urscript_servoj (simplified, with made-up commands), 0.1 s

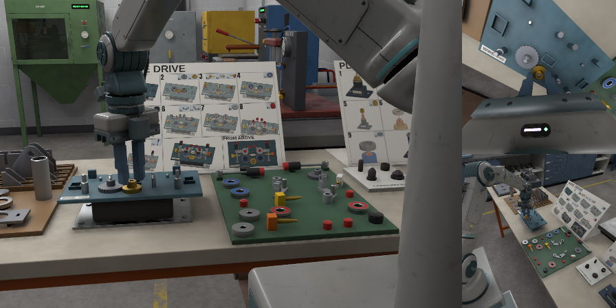R joints -49 46 -18 82 16 55 -11, 535 363 92, 0 0 -100, 61 -79 0, 24. Torso joints 541. Base. Camera -304 320 358, 95 -17 -27, -17 -98 -1
servoj([-0.8532, 0.8033, -0.3204, 1.4319, 0.2832, 0.9513, -0.1986])
rq_move(200)
set_torso([0.541])
set_base([0.000, 0.000, 0.0000])

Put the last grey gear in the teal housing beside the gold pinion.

servoj([-0.8500, 0.7738, -0.3255, 1.4261, 0.2724, 0.9852, -0.1975])
set_base([0.000, 0.000, 0.0002])
